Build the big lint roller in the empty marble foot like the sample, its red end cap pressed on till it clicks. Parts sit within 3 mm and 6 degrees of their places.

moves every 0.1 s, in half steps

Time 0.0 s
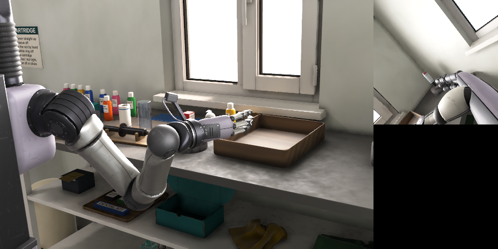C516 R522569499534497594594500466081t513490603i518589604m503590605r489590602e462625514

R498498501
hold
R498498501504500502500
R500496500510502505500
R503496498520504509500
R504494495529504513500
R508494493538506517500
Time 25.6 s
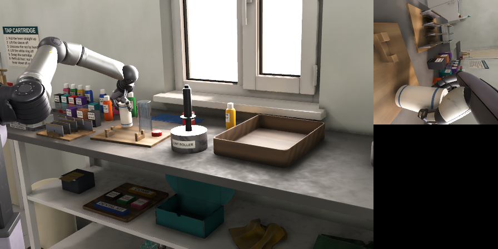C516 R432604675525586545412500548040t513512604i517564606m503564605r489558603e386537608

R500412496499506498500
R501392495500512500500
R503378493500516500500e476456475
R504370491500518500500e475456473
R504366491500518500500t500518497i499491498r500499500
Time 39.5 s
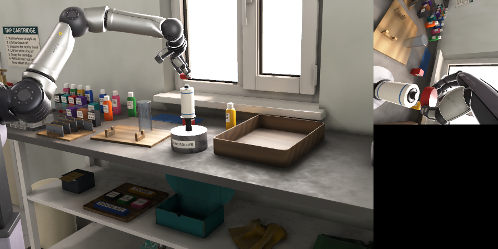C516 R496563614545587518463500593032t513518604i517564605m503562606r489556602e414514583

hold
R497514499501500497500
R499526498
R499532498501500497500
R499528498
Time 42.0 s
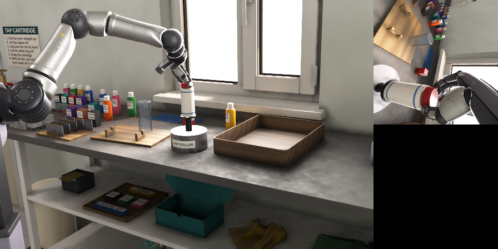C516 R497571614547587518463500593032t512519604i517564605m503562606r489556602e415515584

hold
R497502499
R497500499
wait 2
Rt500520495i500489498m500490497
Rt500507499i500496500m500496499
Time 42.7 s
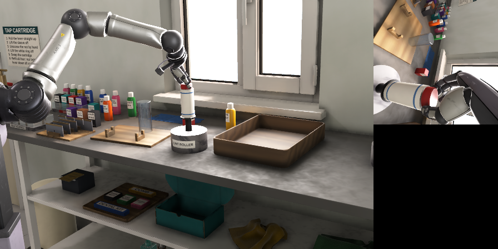C516 R496572614547587518463500593032t512519604i517564605m503562606r489556602e415516584

Rt500499500i500501500m500501500r500501500
Rt501499500i500503500m500502500r500503500
Rt500498500i500504500m500504500r500504500
Rt500497500i500504500m500504500r500505500
Rt500487500i500511501m500511499r500512500
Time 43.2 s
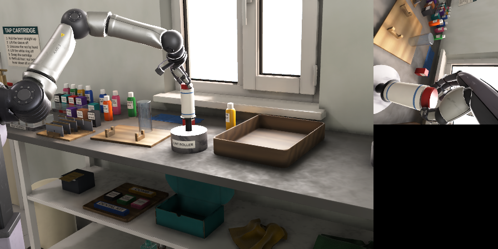C516 R496572614547587518463500593041t512515604i517568605m503567607r489561602e415516584

Rt501482500i500515501m500516499r500520500
Ri500513500m500513499r500518500
Ri500505499m500507499
R497496499t500497500i500499499
R488480496
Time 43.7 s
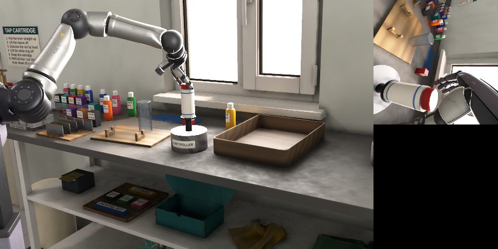C516 R496572614547587518463500593071t513498604i517581605m503581605r489580602e415516584

R475460494
R459438502500496500500
R446426519500492500500e451474492
R430440547500488500500
R418462573500484500500
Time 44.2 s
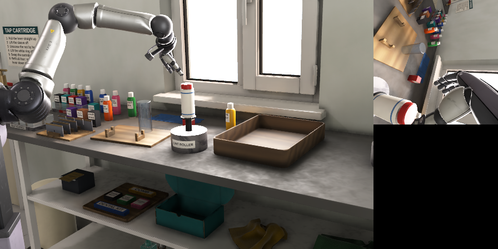C516 R486559618546586521459500591070t512498605i517580605m503581605r489581602e407511583

R409488590500482500500
R408504595500480500500
R412526593500480500500
R416544588500480500500
R420566581500480500500
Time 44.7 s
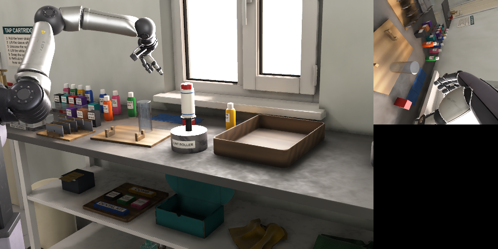C516 R467564639543586527446501584070t512498605i517580605m503581605r489581602e394512589

R426578575502480499500
R432590569502482499500
R438594563502482499500
R444594557501482502500
R449586552501484502500
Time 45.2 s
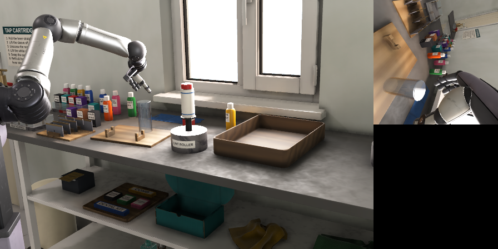C516 R453584654538586533435500576070t512498605i517580605m503581605r489581602e389519597

R459568541500488500500
R468548529500492500500
R480526517500494500500
hold
hold
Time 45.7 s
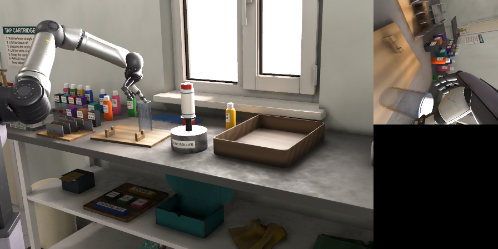C516 R448592659536586535431500572070t512498605i517580605m503581605r489581602e389523600

hold
hold
hold
hold
R500498496
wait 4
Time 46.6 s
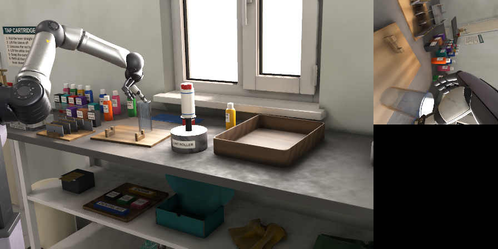C516 R448592659536586535431500572070t512498605i517580605m503581605r489581602e389523600

R505510504
R511524510
R517538516
R518544517
R515540514
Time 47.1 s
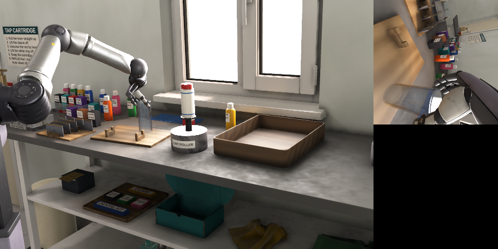C516 R451599662536586535431500572070t512498605i517580605m503581605r489581602e393527603

R512530512502502499500
R506518506
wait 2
R499498498
hold
Rt500504500i500495500m500496500r500497500
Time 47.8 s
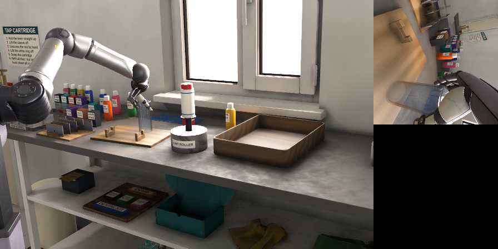C516 R453602663537586535431500573070t512498605i517580605m503581605r489581602e395530604

Rm500495500r500496500
Rt500504500i500495500m500495500r500496500
Rt500504500i500495500m500495500r500496500
Rt500504500i500494500m500495500r500496500
Rt500504500m500495500r500496500
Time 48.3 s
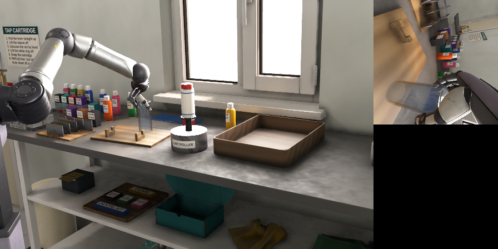C516 R453602663537586535431500573057t513503605i517573605m503574605r489575602e395530604

Rt500504500i500495500m500495500r500495500
Rt500504500i500495500m500495500r500496500
Rt500504500i500499500m500495500r500495500
Rt500499500m500495500r500495500
Rt500503500i500498500m500499500r500494500
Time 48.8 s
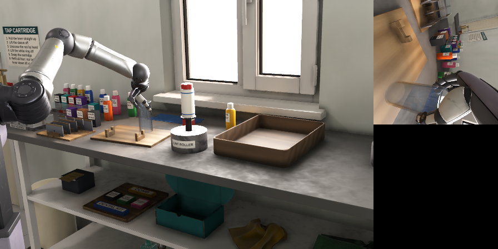C516 R453602663537586535431500573051t513506605i517570605m503568605r490568602e395530604

Rt500510500i500494500m500498500
Rt501518498i500491499m500497499
Rt501519498i500490499m500496499
R499494498t501518498i500489499m500494499r500498500
R499478498i500488499m500493499r500497499
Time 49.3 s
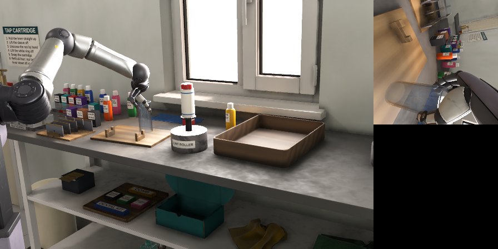C516 R453602663537586535431500573048t513508605i518569605m503569605r489565602e395530604

R501456497
R504432491500504500500
R512416481500508500500
R522402470500514500500
R529392464500518500500
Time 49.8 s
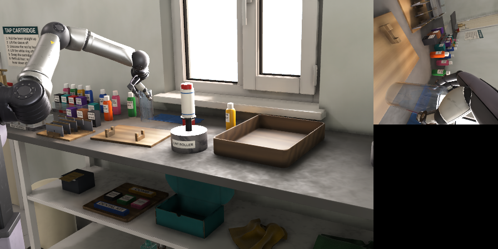C516 R455589661538586533434500575048t513508605i518568605m503568605r489563602e393524601

R535386458500522500500
R536382455500522500500
R536382455500522500500
R538382454500522500500
R539384453499524498500
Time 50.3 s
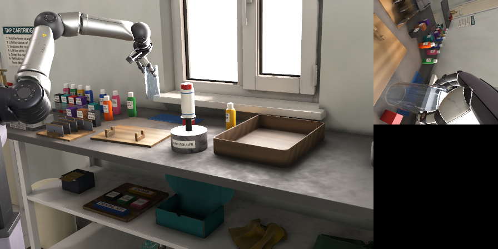C516 R463566652542586527446500584048t513508605i518568605m503568605r489563602e391516594

R541388452499524498500
R547394443500524500500
R555406436500526500500
R565424426502526499500
R573444416502526499500
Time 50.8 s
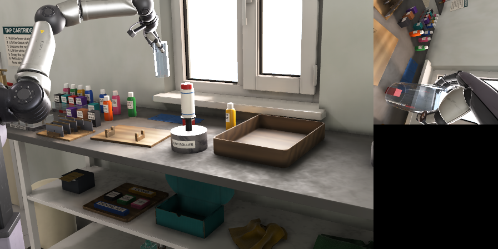C516 R475542638547586518464500593048t513508605i518568605m503568605r489563602e395512588

R578466408500524500500
R581482406500524500500t500518498r500499500
R577494411499522498500
R569500421499520498500
R547510443
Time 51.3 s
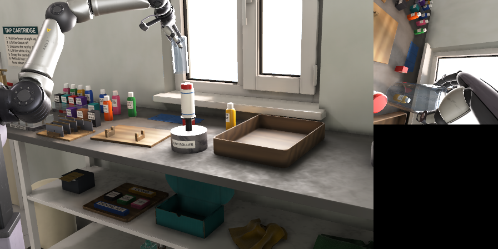C516 R492538619550586510481500598048t513508605i518568605m503568605r489563602e405510583

R526520466500508500500
R510518485
hold
hold
hold
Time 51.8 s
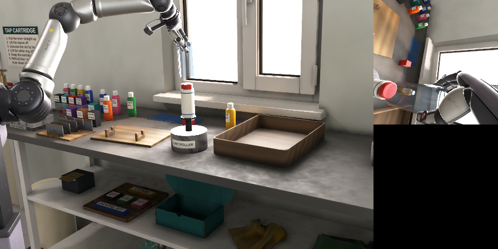C516 R496541615550586508484500599048t513508605i518568605m503568605r489563602e408510582

hold
hold
hold
R497498502
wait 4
R497510499499500503500t499518498i499489499m501494499
R497524499499500505500
R499534498
